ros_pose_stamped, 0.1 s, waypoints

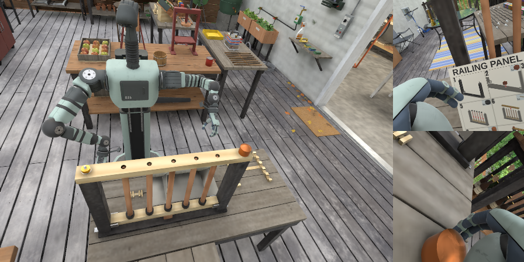R 293 -213 672, 0 -1 -100, 94 -33 0, 47, tips 12 10 104, 20 70 105, 5 69 105, -8 34 55. L 298 400 960, 21 -45 -87, -91 -42 0, 61, tips 12 -3 104, 20 -76 105, 5 -76 105, -8 -34 56. Base. Camera 1132 -26 1814, -67 29 -68, 26 95 15
right_pose: {position: {x: 0.2928, y: -0.2125, z: 0.6721}, orientation: {x: 0.816, y: 0.579, z: -0.003, w: 0.003}}
right_gripper: {position: 0.0466}
right_thumb: {thumb_x: 0.0123, thumb_y: 0.0103, thumb_z: 0.1044}
right_index: {index_x: 0.0198, index_y: 0.0700, index_z: 0.1055}
right_middle: {middle_x: 0.0050, middle_y: 0.0691, middle_z: 0.1053}
right_ring: {ring_x: -0.0081, ring_y: 0.0339, ring_z: 0.0553}
left_pose: {position: {x: 0.2980, y: 0.4004, z: 0.9604}, orientation: {x: 0.815, y: -0.520, z: 0.217, w: 0.139}}
left_gripper: {position: 0.0605}
left_thumb: {thumb_x: 0.0124, thumb_y: -0.0027, thumb_z: 0.1043}
left_index: {index_x: 0.0201, index_y: -0.0756, index_z: 0.1053}
left_middle: {middle_x: 0.0053, middle_y: -0.0759, middle_z: 0.1052}
left_ring: {ring_x: -0.0083, ring_y: -0.0339, ring_z: 0.0556}
base: {forward: 0.0000, left: 0.0000, turn_left: 0.000}

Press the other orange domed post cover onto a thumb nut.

right_pose: {position: {x: 0.2927, y: -0.2129, z: 0.6693}, orientation: {x: 0.818, y: 0.575, z: -0.005, w: 0.003}}
right_gripper: {position: 0.0277}
right_thumb: {thumb_x: 0.0141, thumb_y: 0.0298, thumb_z: 0.1016}
right_index: {index_x: 0.0190, index_y: 0.0589, index_z: 0.1045}
right_middle: {middle_x: 0.0050, middle_y: 0.0589, middle_z: 0.1030}
right_ring: {ring_x: -0.0081, ring_y: 0.0339, ring_z: 0.0504}
left_pose: {position: {x: 0.2982, y: 0.4003, z: 0.9603}, orientation: {x: 0.812, y: -0.524, z: 0.217, w: 0.136}}
left_gripper: {position: 0.0604}
left_thumb: {thumb_x: 0.0124, thumb_y: -0.0014, thumb_z: 0.1043}
left_index: {index_x: 0.0202, index_y: -0.0754, index_z: 0.1053}
left_middle: {middle_x: 0.0049, middle_y: -0.0763, middle_z: 0.1055}
left_ring: {ring_x: -0.0082, ring_y: -0.0340, ring_z: 0.0551}
base: {forward: 0.0000, left: 0.0003, turn_left: 0.000}
